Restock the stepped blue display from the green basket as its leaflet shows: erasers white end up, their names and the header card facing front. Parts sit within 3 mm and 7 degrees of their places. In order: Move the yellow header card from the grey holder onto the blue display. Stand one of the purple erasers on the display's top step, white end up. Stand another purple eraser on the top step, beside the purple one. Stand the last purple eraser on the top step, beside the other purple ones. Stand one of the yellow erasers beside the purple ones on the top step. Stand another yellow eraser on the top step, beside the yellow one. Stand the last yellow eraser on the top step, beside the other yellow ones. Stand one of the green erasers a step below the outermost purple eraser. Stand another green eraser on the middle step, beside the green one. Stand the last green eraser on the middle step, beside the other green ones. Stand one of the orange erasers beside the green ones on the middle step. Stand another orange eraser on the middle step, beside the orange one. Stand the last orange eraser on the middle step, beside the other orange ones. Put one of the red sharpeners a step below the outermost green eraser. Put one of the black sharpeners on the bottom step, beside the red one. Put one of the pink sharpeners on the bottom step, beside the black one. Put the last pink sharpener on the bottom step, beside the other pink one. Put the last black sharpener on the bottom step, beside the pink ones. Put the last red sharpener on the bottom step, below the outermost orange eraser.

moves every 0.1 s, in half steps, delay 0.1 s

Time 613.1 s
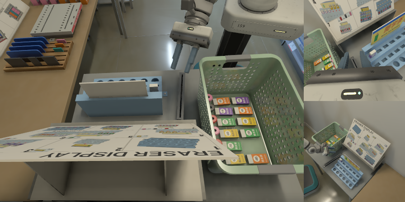C560 R515603334464561429416512553033e578492414

R561480482515526476500
R561486482515524476500
R560492483517524475500
R558504484518524474500
R558516484517522475500
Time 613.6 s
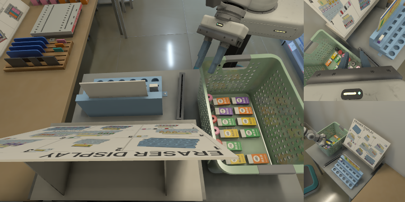C560 R530599330464576446433519572033e588489416

R554530485517522475500
R545538487518522474500
R538548487518522474500
R530556487517522475500
R527562490517524475500
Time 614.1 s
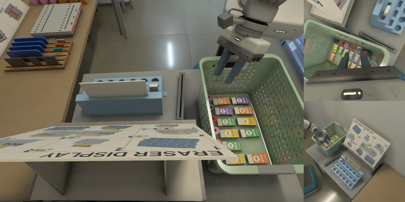C560 R543607326474591467456519588033e589492407

R524564489518524474500
R523566491518522474500
R521570495515522474500
R520570497514522472500
R520570500514520472500
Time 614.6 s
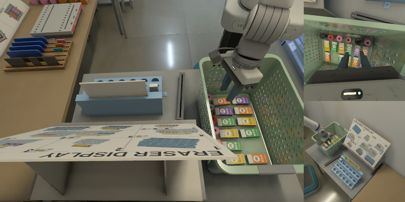C560 R550628324495599488483511598033e581504388

R518570501513520470500
R515566504510518470500
R510558503508516474500
R507546502507512480500
R506532501505508486500
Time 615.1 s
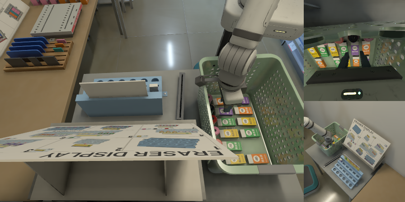C560 R554645324519598498501502600033e571517377

R504518502501506492500
R502508503
hold
hold
R492508499500498500500
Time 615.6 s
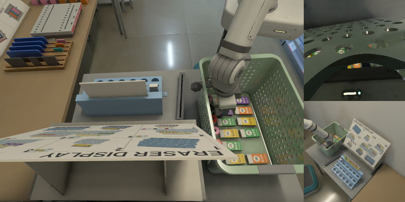C560 R555649324524597498505500600033e569519376

R483516497
R487520500502498499500
R496520501
R500518500
R500518500
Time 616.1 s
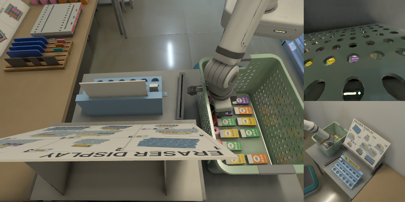C560 R553653324525597499503500600033e567524373

R500514500
R500508500
hold
hold
R498500501500500500467
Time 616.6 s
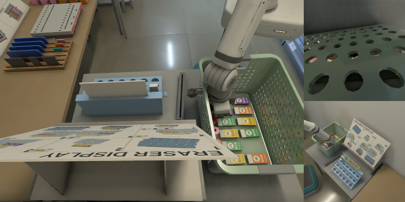C560 R553656324525597499503500600033e566525373

hold
hold
hold
hold
hold
R500478500
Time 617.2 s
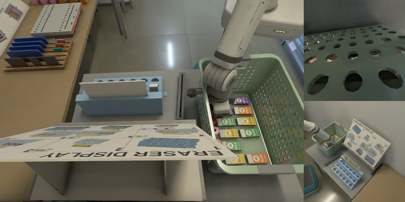C560 R553656324525597499503500600026e566525373

R500452500500500503500
R503424500498496507500
R505410504497492512500
R496404505493488520500
R486404505490486527500
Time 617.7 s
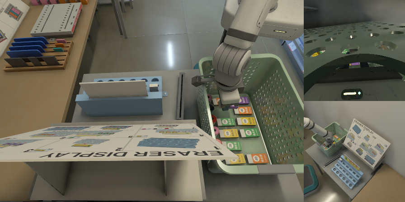C560 R553639324518598498499502600026e572515379

R480410507487484530500
R476418505487484530500
R472424506487484530500
R470428507485482531500
R468430507485482531500
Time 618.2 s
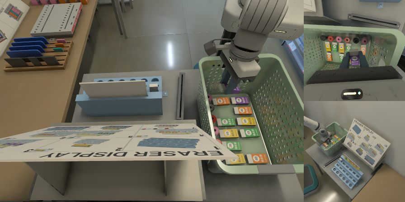C560 R546614326489598484480513597026e585496399

R465432506484482529500
R458438507484482529500
R453442507483480527500
R449448508483480527500
R443454507483480527500
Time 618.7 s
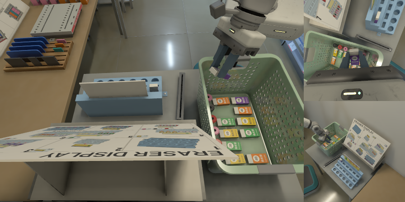C560 R534597328468588465458520589026e590489412

R440466507485480526500
R438476506485480526500
R434490509485478526500
R430500510485478526500
R426508510485478526500
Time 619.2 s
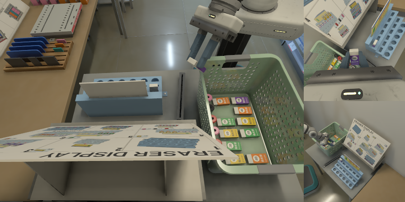C560 R519592330458574448439519577026e588489417

R427512512486476525500
R428516514485476524500
R430518512483476525500
R430518512483476525500
R432520513484474522500
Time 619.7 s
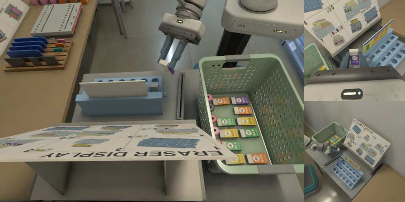C560 R499597333457555429419512558026e574493414

R437522512484472519500
R440522512485472516500
R446524510484470515500
R452530508485468514500
R462538506486468511500
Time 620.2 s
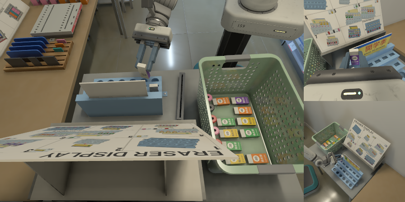C560 R483603336472537412405504532026e552505413

R474546502486468508500
R488550497488470507500
R498548494489474506500
R505536494492480503500
R508526497496486501500
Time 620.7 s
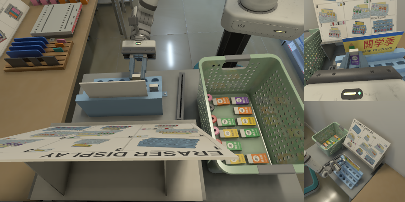C560 R479616335495526404400500505026e533523413

R504514499497492500500
R500506500
hold
R500500500
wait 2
R500512500500498500500
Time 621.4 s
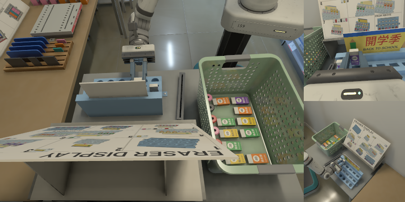C560 R479618335500524403400500500026e529528412

R500522503503498500500
R500522503503498500500
R501514502
R500512500
R500512500
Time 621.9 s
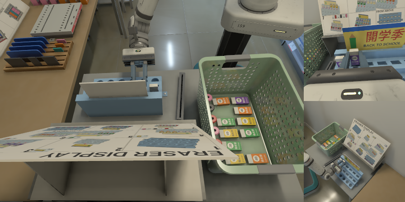C560 R480623335502526403400500498026e528531412

R500516500
R500520500
R500520500
R500516500
R500508500
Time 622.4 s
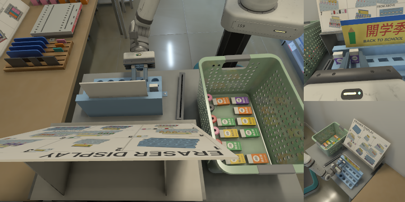C560 R479627335502526403400500498026e526535411

hold
hold
R500500500500500500510
hold
hold
hold
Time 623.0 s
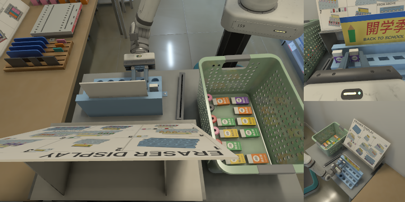C560 R479629335502526403400500498034e525536411

hold
hold
R500484520
R503466538502502499500
R519450539506510495500
R537446523514520492500
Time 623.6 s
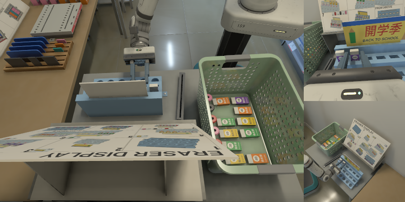C560 R480624340500527404400500500036e526532413

R548452504519526489500
R553460491520528487500
R556468481520528487500
R559472479520530487500
R560472480520530487500
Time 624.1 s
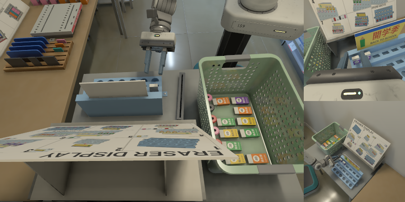C560 R493612339480544412404509526036e546510414

R560472480520528487500
R560472480522528486500
R563472481521528485500
R567472483521528485500
R568474484520526483500
